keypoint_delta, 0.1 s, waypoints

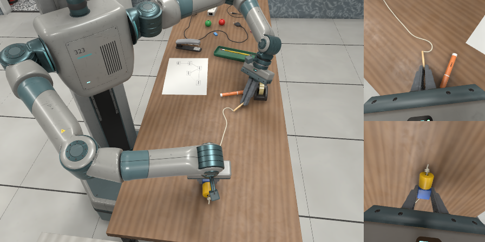R 39 854 524, 1 94 34, -100 0 4, 39. L 224 859 915, -32 91 -26, -64 0 77, 6. Base. Camera 878, -4 73 69, 100 6 0

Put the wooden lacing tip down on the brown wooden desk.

R498499500464500503541500500 L501501500503500497495500505 B500500500
